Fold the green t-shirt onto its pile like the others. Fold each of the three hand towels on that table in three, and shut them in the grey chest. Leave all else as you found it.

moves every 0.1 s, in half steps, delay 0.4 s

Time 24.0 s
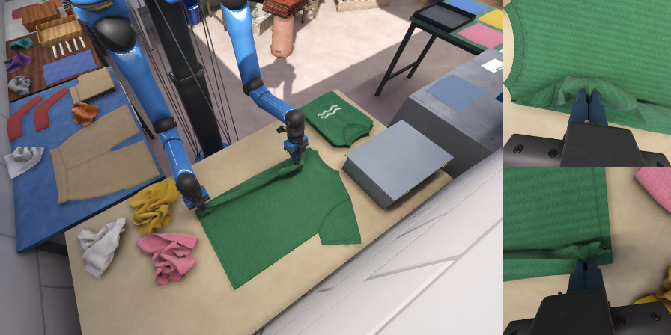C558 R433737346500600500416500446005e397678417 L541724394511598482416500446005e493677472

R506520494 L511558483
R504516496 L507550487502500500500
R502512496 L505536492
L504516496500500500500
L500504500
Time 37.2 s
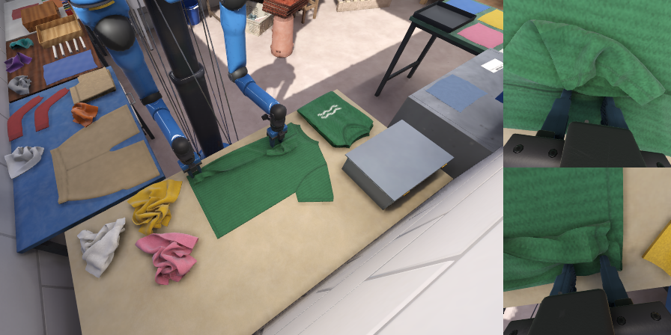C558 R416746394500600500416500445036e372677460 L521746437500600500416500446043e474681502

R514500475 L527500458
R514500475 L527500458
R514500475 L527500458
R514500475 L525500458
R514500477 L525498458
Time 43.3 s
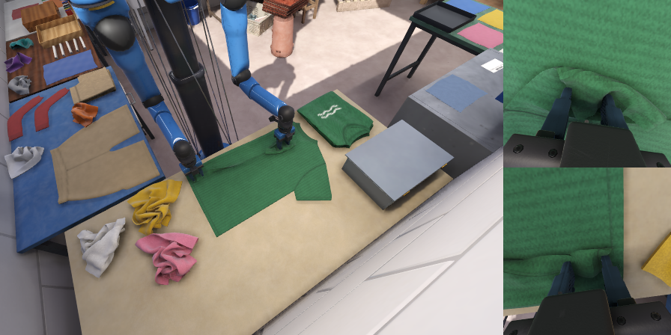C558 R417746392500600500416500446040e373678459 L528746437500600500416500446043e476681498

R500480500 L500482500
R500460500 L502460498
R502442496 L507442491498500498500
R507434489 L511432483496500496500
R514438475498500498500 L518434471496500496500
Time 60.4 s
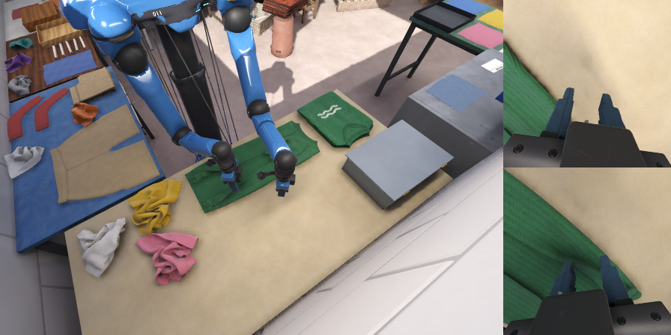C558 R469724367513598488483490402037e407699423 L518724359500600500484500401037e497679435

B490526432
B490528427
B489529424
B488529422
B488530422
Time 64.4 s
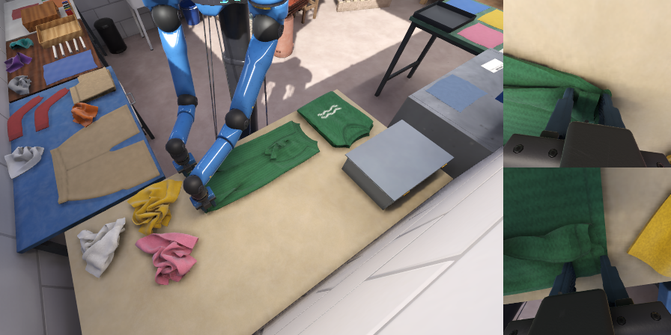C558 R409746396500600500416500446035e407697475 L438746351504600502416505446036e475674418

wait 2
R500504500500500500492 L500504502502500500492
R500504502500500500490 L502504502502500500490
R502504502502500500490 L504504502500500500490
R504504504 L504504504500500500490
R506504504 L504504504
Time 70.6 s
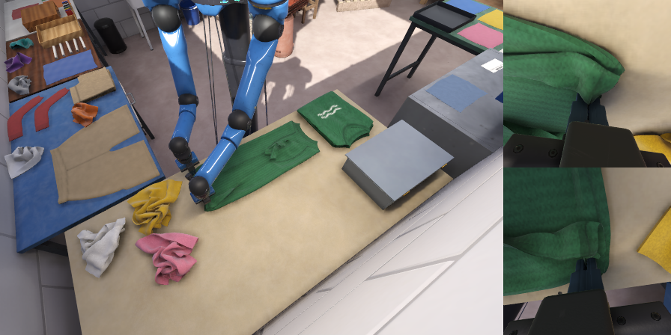C558 R412747397500600499416500446003e408698477 L432746362486597521416499446006e478677419

L504504504
hold
hold
hold
R500496502 L502496502
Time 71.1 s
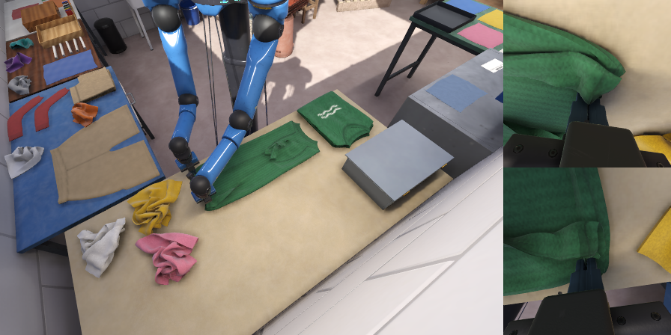C558 R412747397500600499416500446003e408698477 L432746363486597521416499446006e479678420

R500486502498500502500 L504486502
R502474500496500502500 L504472502
R502464500496500502500 L504462502
R502460498494500504500 L504460502
R504460498494500504500 L504460500
R504462500496500502500 L504460500
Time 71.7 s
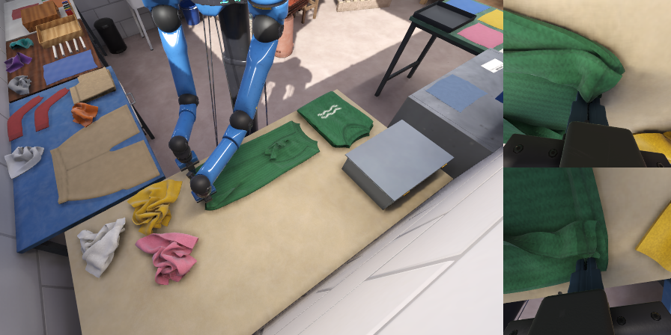C558 R412744398499600498416498446003e408698477 L433743363486597521416499446006e479679421

R502462498494500502500 L504460500
R500462498494500502500 L504462502
R502462500496500502500 L504462502
R502468500496500502500 L502468500
R502478500 L502478500
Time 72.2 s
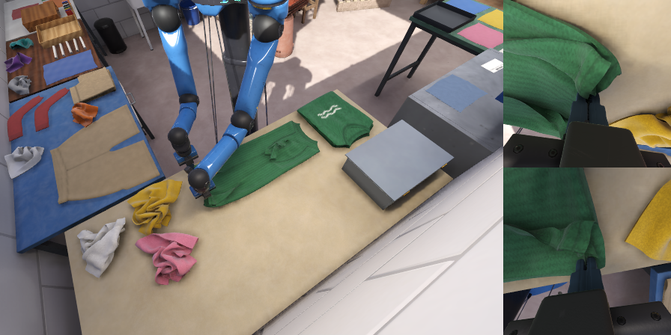C558 R413734397496600494416494446003e409698477 L434733363486597521416499446006e480680421

R500490500500500502500 L500488500
hold
L500500500
hold
hold
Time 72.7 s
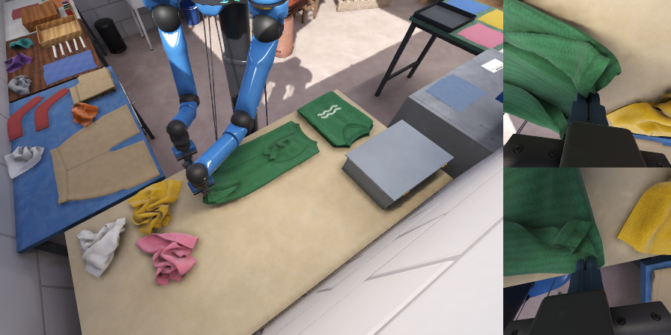C558 R413726397494599490416490446003e409698476 L435725363486597521416499446006e480680421

hold
R500494500 L500496500
R500486500e500486502 L500486500e500486500
R500474500e500472502 L500472500e500472500
R500462502e500462502 L500462502e500462500
R500454502e500460500 L500454502e500458500
R500448500e500458498 L500448500e498456498
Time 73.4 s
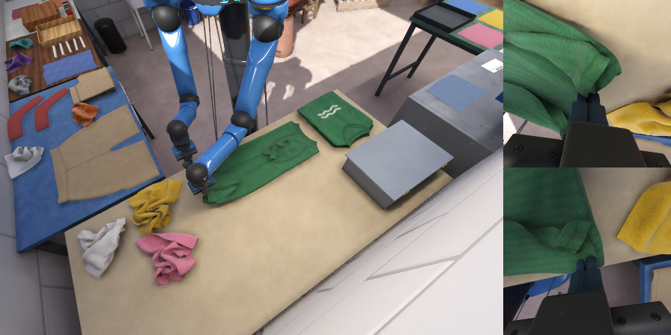C558 R413725397494599490416490446003e409697476 L435724363486597522416500446006e480678421

R500450500e500458498 L500450500e498458498
R500456500e500460500 L500456500e500458500
R500458500e500460502 L500458500e500458500
R500458500e500460502 L500458500e500458500
R500458500e500460500 L500458502e500458500
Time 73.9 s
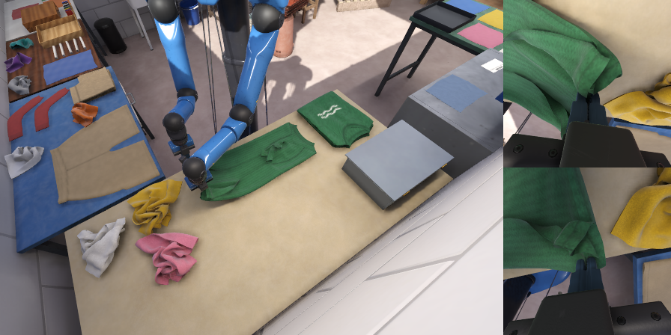C558 R413714397494599490416490446003e409688476 L435714363486597521416500446006e480670421

R500460500e500460502 L500458502e500458500
R500460500e500460502 L500460500e500458500
R500460502e500460502 L500460500e500458500
R500460502e500460502 L500458500e500458500
R500458500e500460502 L500458500e500458500
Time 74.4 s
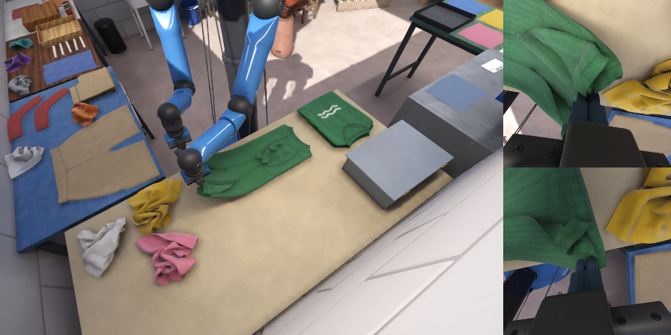C558 R413701397494599490416490446003e409674475 L435701363486597522416500446006e480656421

R500458500e500460500 L500458500e500458500
R500460500e500460502 L500460500e500458500
R500466500e500460504 L500466502e500460500
R500476500e500466506 L500476502e500466502
R500488502
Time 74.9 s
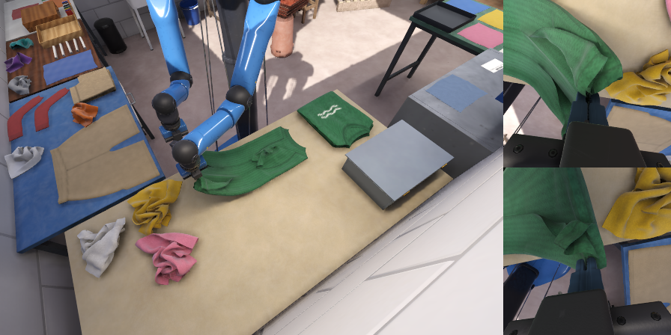C558 R413690397494599490416490446003e409663475 L435689363486597522416500446006e480644421

L500498500
hold
hold
hold
hold
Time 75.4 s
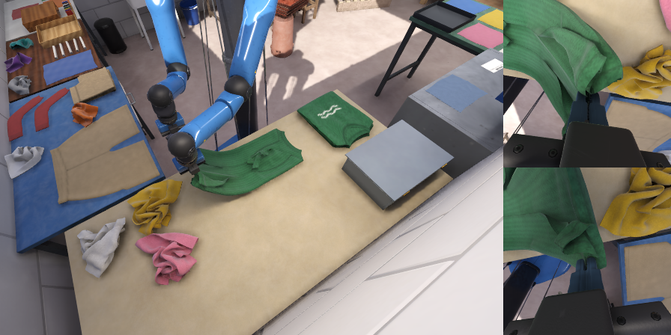C558 R413684397494599490416490446003e409656476 L435683363486597521416500446006e480638421

hold
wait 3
B498502500
B493506500
B486512500
R506496504 B479518500
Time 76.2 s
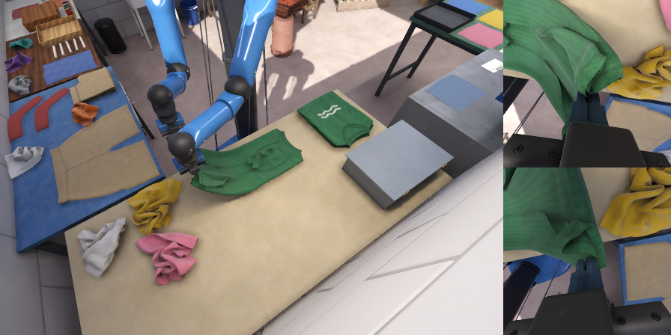C558 R413684397494599490416490446003e409656476 L435683363486597521416500446006e480638421

B473523500
B469526501
B465530501
B462532501
B460534501
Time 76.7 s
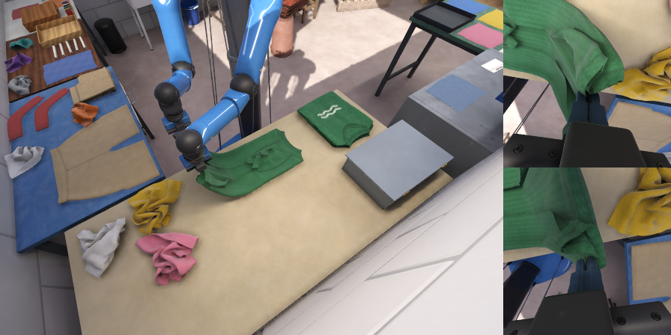C558 R420684401494599491416490446003e416656480 L442684368486597522416500446006e486638425

B460534501
B461534500
B463532501
B465530501
B469526501
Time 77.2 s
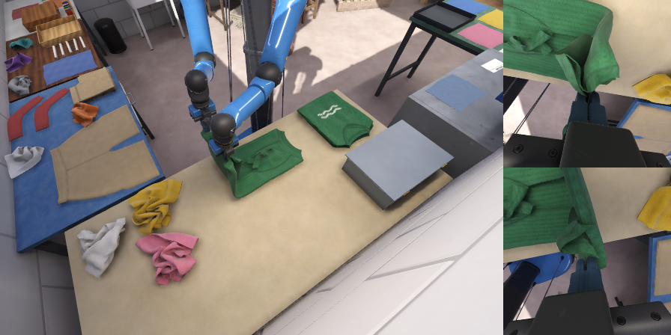C558 R446684417494599490416490446003e442656496 L468683384486597521416500446006e514638442

L496500498 B474522500
B480517500
B486512500
B493506501
hold
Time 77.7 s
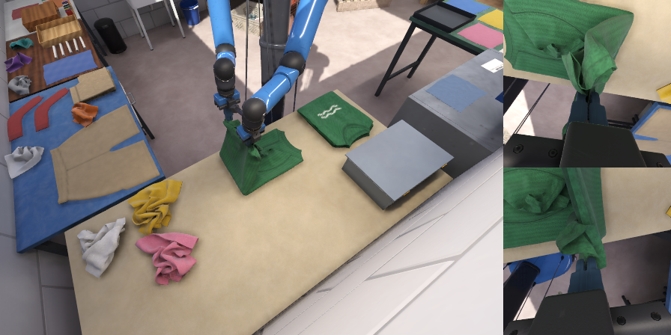C558 R468683430494599490417489446003e463656509 L490683397485597521416499446006e534638454

hold
hold
hold
hold
hold
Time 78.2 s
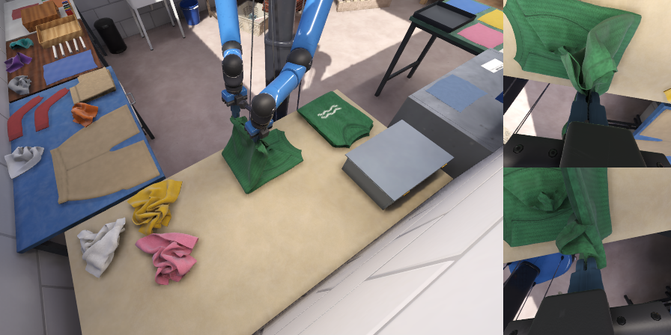C558 R472684432494599490417490446003e467656512 L494683399486597521416499446006e538638457

hold
hold
hold
hold
hold
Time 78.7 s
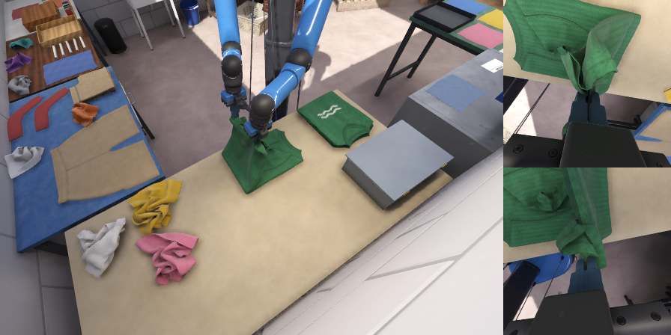C558 R472684433494599490417490446003e467656512 L494683399486597521416499446006e538638457

hold
R513504507 L511504507
R523510514 L521510512498500502500
R536516521498500502500 L534518520496500502500
R544522525498502504500 L542524523496498502500
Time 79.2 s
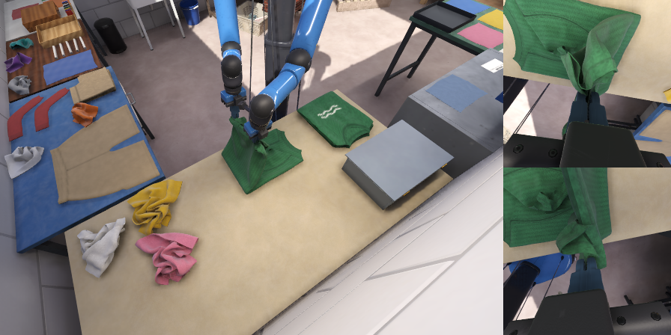C558 R471684432494599490417490446003e467656512 L493683399486597521416500446006e538638457

R546526527 L544530525496498502500
R544530527500500502500 L544532525496500502500
R542532525500500502500 L542534523496500502500
R540536525500500502500 L538536521496498502500
R538538523498500502500 L538538521496498502500
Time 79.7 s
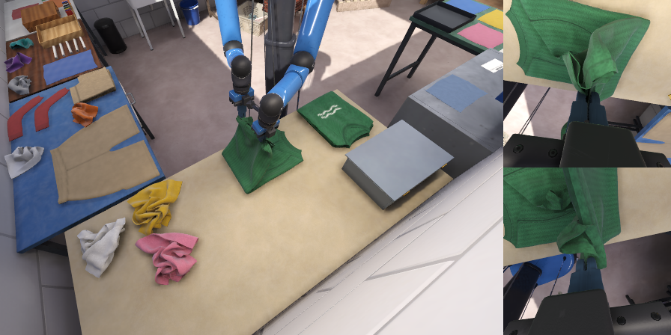C558 R481689438492599490416488446003e469658517 L502689404484597518417496445006e545646465

R536540521 L538540521496500502500
R536542521500500502500 L536544521496500502500
R536544519 L536546521496498502500
R534546520500500502500 L534546520496498502500
R532548520500500502500 L531546518496500502500
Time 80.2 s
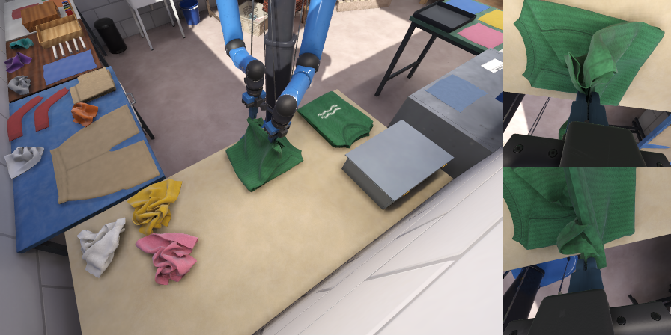C558 R491698444490599489417485447003e471659523 L512698409481597515417492445006e551652474

R529548518500500502500 L531546516496500502500
R529548516500500502500 L529548516496498502500
R529548514498500502500 L529550516494498502500
R527548514498500502500 L527550514494500502500
R525550514500500502500 L527550514496500502500
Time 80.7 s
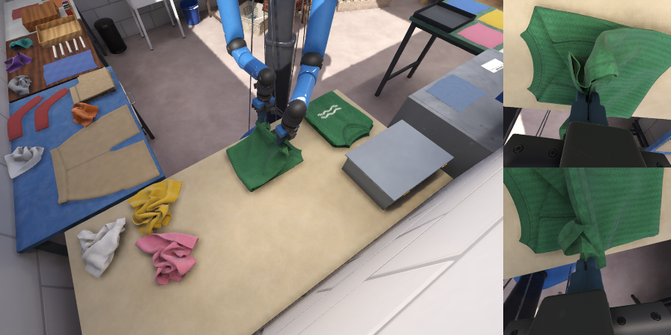C558 R501712449487599489417483447003e472660527 L522712415478597511418488444006e558657485

R525552512500500502500 L525552514496498502500
R523552512 L523552512496498502500
R521552512500500502500 L521552512496500502500
R521552512 L521554510494500502500
R521550510 L521554510496498502500
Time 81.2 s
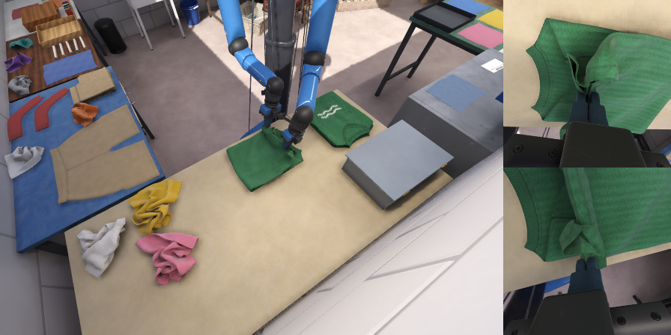C558 R509727453484598489418481447003e475659526 L530726419476597507419484444006e562660492

R515542509498500500500 L515542509498498502500
R510530505 L510530505
R506516504500500500500 L506516504498500500500
hold
hold
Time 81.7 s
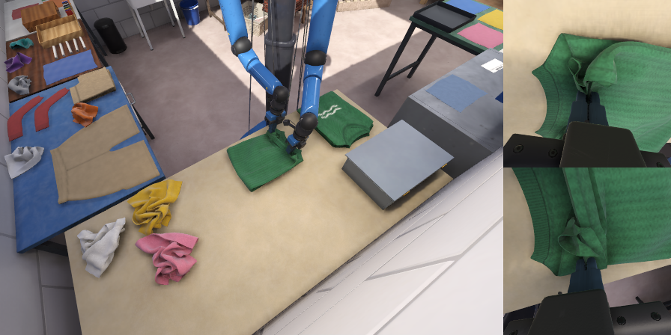C558 R514741456483598489418479447003e479658524 L535741422473596504420480444006e564660495

hold
R498500500500500500512 L500500500500500500509
hold
R500500500
hold
hold
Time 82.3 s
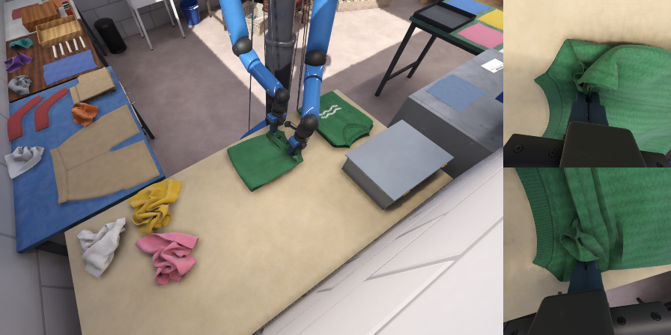C558 R515743456483598489418479447003e479658523 L536743422473596503420479444006e564660495

hold
R500500500500500500516 L500498500500500500515
hold
R500500500500500500517 L500500500500500500517
hold
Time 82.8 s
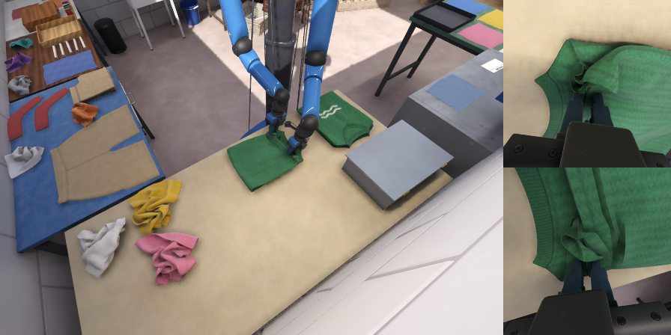C558 R515743456483598488418479447015e479658523 L536743422473596503420479444015e564660495

hold
hold
hold
R500494500504500496500 L498494500502502496500
R500486502507500489500 L500486502507502489500
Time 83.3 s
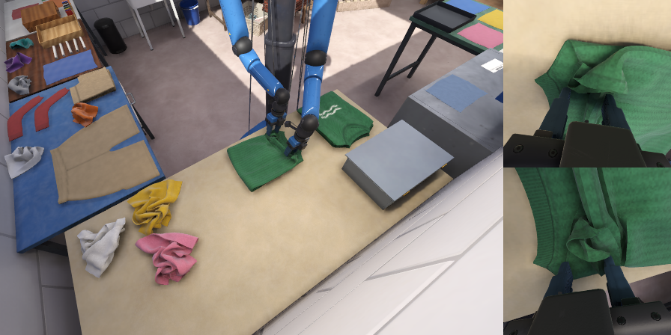C558 R515743456482598489418479447046e479658523 L536743422473596503420479444046e564660495

R500480502509500487500 L500480504509502485500
R502480500509500485500 L500478504509504485500
R502484500507500489500 L500484502507502489500
R500492500504500496500 L500492500
hold
hold
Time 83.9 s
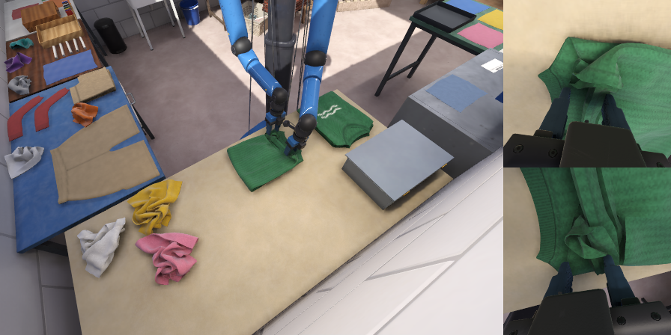C558 R515740457489599493417487446046e478658524 L536740423480598507418487444046e563660494

hold
hold
R496500498502500494500 L496500498506502496500
R489500493505500486500 L494500496511504489500
R485500489508500479500 L491498493517506485500
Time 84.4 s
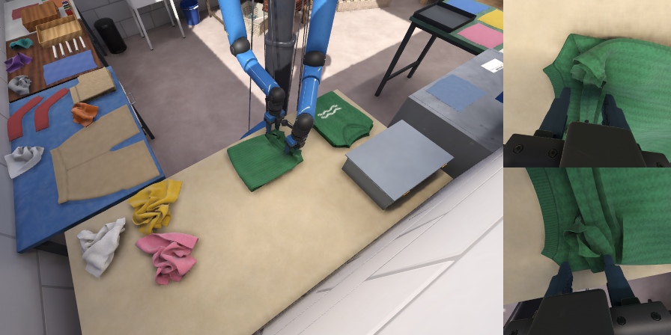C558 R515738457494600496416493446046e477659524 L536738423484598510417492445046e562660492

R485500489512498475500 L489498493521506482500
R487502491512498473500 L492498495523506480500
R493502492510500473500 L496498498521506480500
R498506498509500481500 L498502500515504487500
R500510502505500490500 L502510504510502493500
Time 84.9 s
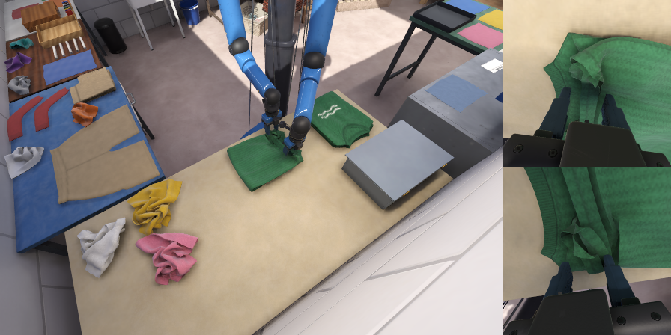C558 R513738455503600500416502446046e475659523 L535738422491598518415503447046e560658485

R502512502 L502514504
R502512502 L502514502
R504508502 L504508502
R506504506 L508502503
R513502507 L513500507
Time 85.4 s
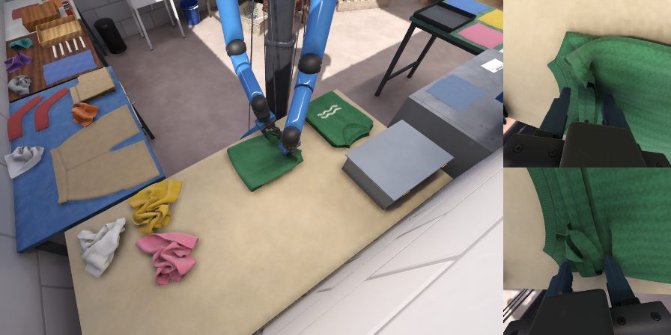C558 R511740454523597509419524447046e472658520 L534739422506594534415523453046e553651470

R517502511 L515500511
R517500511 L517502513
R517500511 L519502513
R519500511 L519500511
R517500511 L517500511
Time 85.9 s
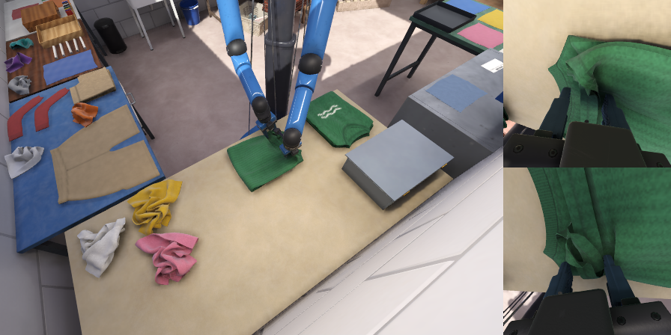C558 R514742455523597509419524446046e473658520 L536741423506594534415523453046e554652472

R517502511 L517500511
R517502511 L517502511
R515500509 L515502509
R510500505 L510500505
hold
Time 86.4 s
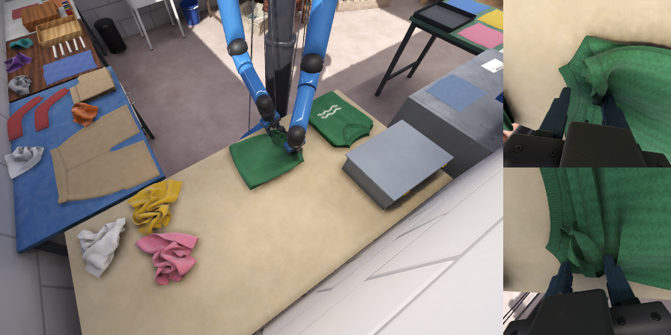C558 R518742458523597508419524446046e473659522 L540741426506594534415523453046e557654476

R502500502 L502500502
hold
hold
hold
hold
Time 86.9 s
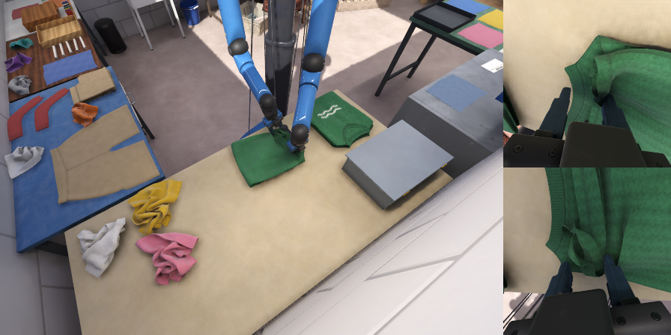C558 R521742459523597508419524446046e474659522 L544742428506594534415523453046e558655479

R502504500496500506500 L500504500496498506500
R502508500493500513500 L498506500491496513500
R504508500489500515500 L498508500489496515500
R504508500489502515500 L500508500491496513500
L500504498495498508500
R502502500498500502500
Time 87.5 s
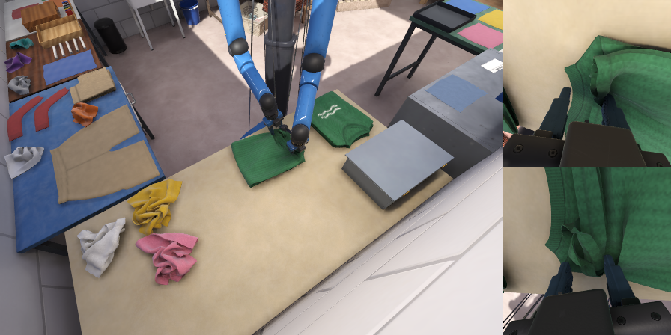C558 R521743459520598507418520446046e475659522 L544742428503595532415519451046e560656481

hold
L500500500
R500500500502500500490 L500500500500500500492
R500500502502500500490
R500500502500500500490
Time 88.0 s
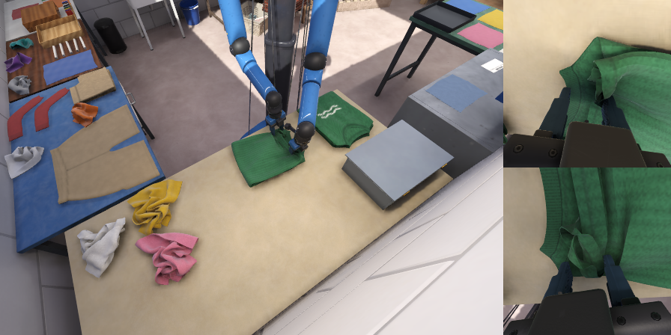C558 R522744459511599501417510446046e476659523 L543743427494596527415509449046e561657484

R500502500
hold
hold
hold
hold
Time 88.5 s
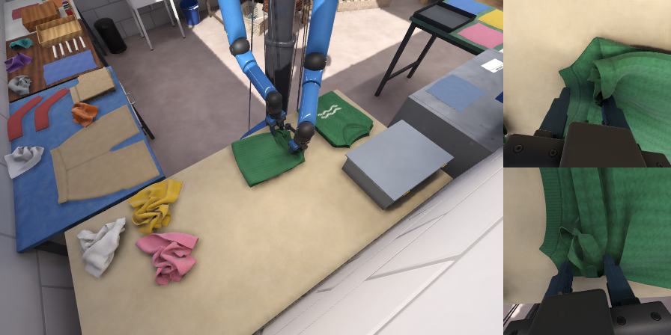C558 R522744459511599501417510446046e476659523 L543743427494596527415509449046e561657484

R502500500500500500492 L502500500500500500493
hold
hold
hold
R500500502500500498492 L500500502500500498492
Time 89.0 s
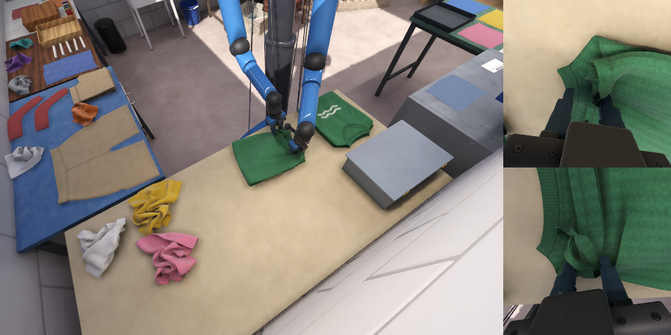C558 R522744459511599501417510446030e476659523 L543743427494596527415509449032e561657484

hold
hold
hold
R500500500500500500492 L500498500500500502492
hold
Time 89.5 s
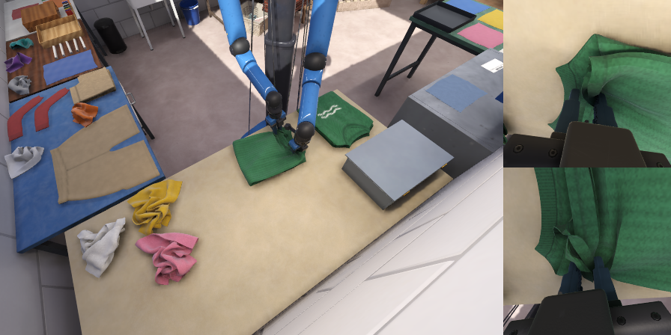C558 R522744459512599501417510446021e476659523 L544744428495596527415510449023e561657485

L500500500
hold
hold
R500502500500500500494 L500500500500500498492
L500500500500500498492
L500500500500500500504
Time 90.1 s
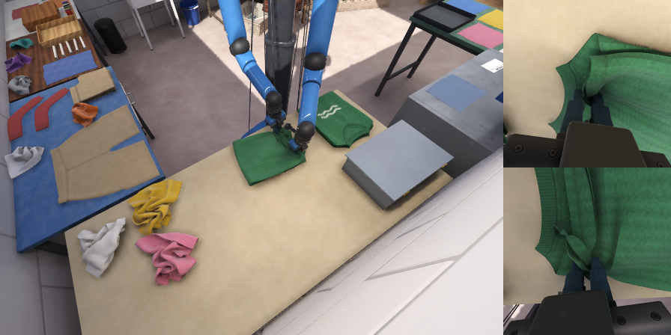C558 R522744459512599501417510446014e476659523 L544743428494596527415509449015e561658485

hold
hold
L500500498500500500495
hold
L500500500
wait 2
